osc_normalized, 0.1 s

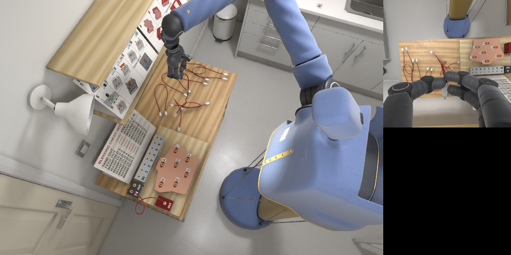R 723 -236 1347, -14 1 -99, 11 99 -1, 0, tips 0 -14 159, 15 4 161, -15 11 160. Base. Camera 389 439 2438, 14 -35 -93, -93 -37 0

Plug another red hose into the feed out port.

[0.002, -0.001, 0.012, 0.000, 0.000, 0.000, 1.00, 0.000, 0.006, -0.003, 0.000, 0.000, 0.000, 0.000, -0.007, -0.003, 0.000, 0.000, 0.000]
